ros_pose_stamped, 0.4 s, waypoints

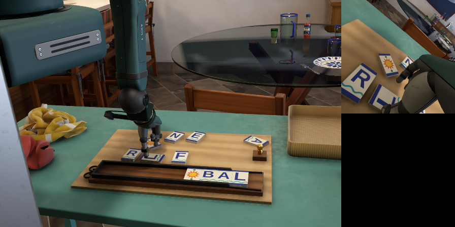R 469 174 44, -1 5 -100, 96 29 1, 35, tips 15 13 124, 15 81 125, 6 44 74. Base. Camera -256 -573 590, 68 62 -39, 65 -76 -7
pose: {position: {x: 0.4694, y: 0.1737, z: 0.0443}, orientation: {x: -0.596, y: -0.802, z: -0.019, w: 0.018}}
gripper: {position: 0.0345}
thumb: {thumb_x: 0.0147, thumb_y: 0.0126, thumb_z: 0.1245}
index: {index_x: 0.0147, index_y: 0.0807, index_z: 0.1254}
middle: {middle_x: 0.0063, middle_y: 0.0435, middle_z: 0.0741}
base: {forward: 0.0000, left: 0.0000, turn_left: 0.000}

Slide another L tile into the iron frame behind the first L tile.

pose: {position: {x: 0.4607, y: 0.1670, z: 0.0439}, orientation: {x: -0.562, y: -0.827, z: 0.003, w: -0.005}}
gripper: {position: 0.0342}
thumb: {thumb_x: 0.0147, thumb_y: 0.0129, thumb_z: 0.1244}
index: {index_x: 0.0144, index_y: 0.0814, index_z: 0.1253}
middle: {middle_x: 0.0063, middle_y: 0.0436, middle_z: 0.0742}
base: {forward: 0.0001, left: 0.0000, turn_left: 0.000}
